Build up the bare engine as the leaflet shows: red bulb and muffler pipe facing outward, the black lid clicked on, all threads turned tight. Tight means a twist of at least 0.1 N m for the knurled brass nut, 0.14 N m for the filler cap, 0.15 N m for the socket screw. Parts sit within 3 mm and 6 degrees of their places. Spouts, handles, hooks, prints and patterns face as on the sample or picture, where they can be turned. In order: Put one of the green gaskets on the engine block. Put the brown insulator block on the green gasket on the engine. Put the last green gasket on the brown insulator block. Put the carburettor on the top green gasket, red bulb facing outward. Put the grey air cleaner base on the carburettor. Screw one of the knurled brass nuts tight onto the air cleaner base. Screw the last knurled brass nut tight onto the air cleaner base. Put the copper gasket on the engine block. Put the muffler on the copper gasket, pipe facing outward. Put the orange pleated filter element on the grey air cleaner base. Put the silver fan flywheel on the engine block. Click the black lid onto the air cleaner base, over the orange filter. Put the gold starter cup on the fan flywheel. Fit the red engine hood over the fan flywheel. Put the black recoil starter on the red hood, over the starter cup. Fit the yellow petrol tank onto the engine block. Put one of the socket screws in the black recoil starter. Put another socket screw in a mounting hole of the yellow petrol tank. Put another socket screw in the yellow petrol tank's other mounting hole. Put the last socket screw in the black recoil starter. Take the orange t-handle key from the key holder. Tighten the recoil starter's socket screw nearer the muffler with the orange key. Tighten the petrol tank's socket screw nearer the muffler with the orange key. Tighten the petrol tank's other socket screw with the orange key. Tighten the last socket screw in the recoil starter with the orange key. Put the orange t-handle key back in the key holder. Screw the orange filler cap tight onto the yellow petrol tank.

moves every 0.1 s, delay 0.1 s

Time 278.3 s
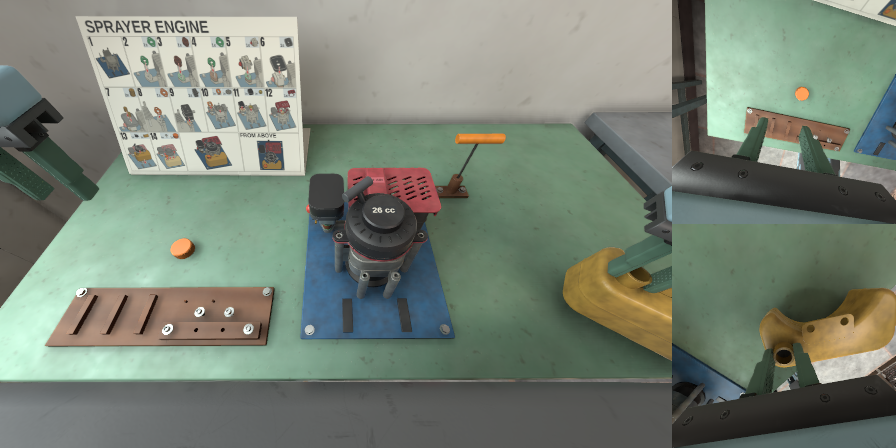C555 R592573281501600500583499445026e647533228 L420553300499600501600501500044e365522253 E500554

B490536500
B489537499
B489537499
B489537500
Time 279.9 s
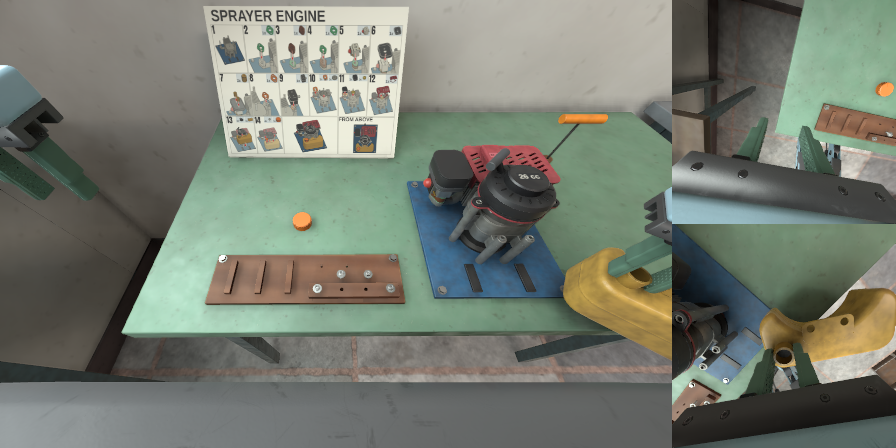C555 R592572281501600500583499445026e646533228 L420554301500600501600500500044e364522253 E500554

hold
hold
hold
hold
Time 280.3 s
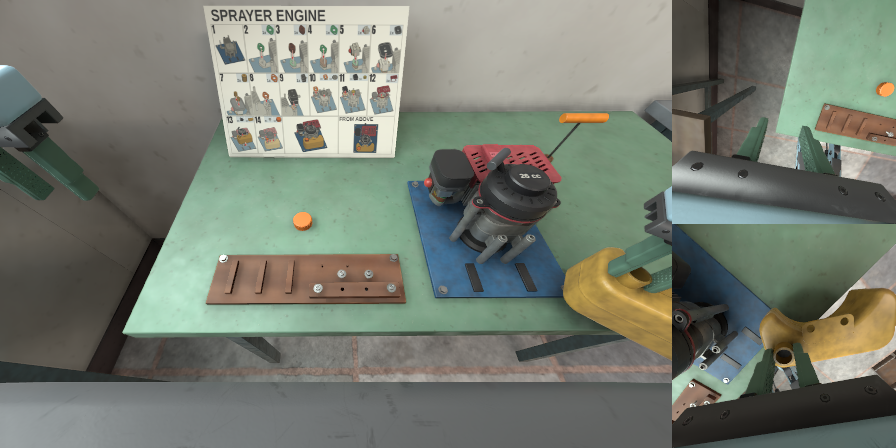C555 R592573281501600500583499445026e645533228 L420553300500600501600500500044e363522253 E500554

hold
R499489501
R498476504500499500500
R492465512500495500500
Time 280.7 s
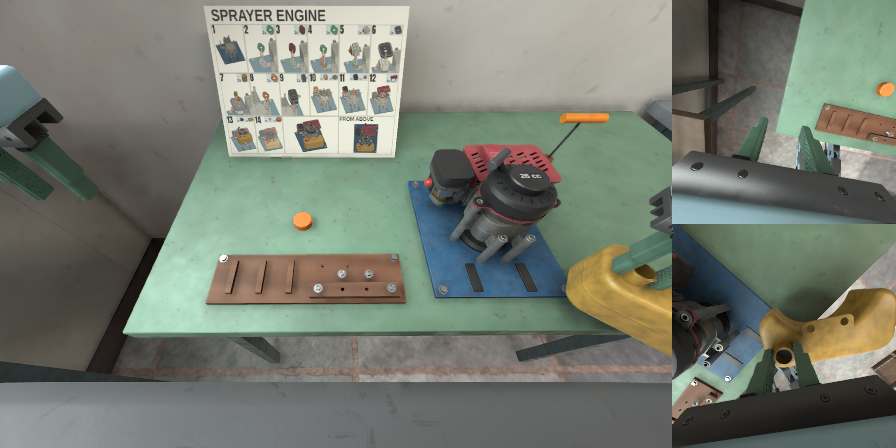C555 R591569281501600500583499445026e645532228 L420553300500600501600500500044e363522253 E500554

R487460520500492500500
R483457523500491500500
R481456522500490500500
R479457520500489500500
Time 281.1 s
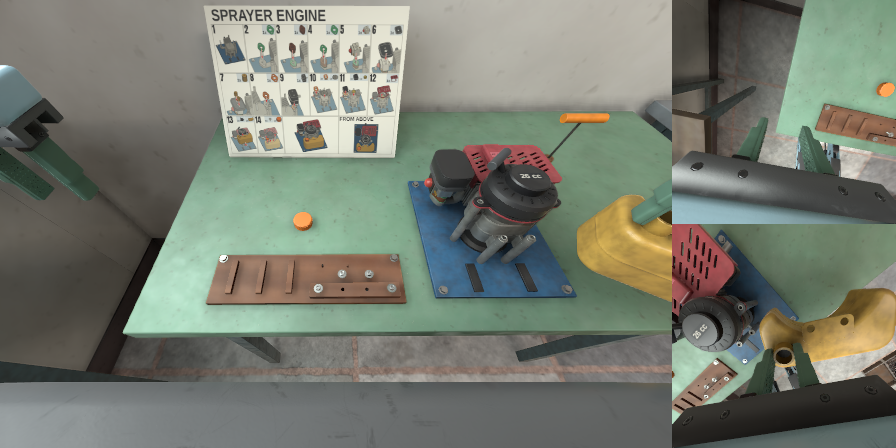C555 R586552290501600500589499455026e641523239 L420553300500600501600500500044e363522253 E500554

R476460518500487500500
R468472514500485500500
R461485509500483500500
R457496501500482500500
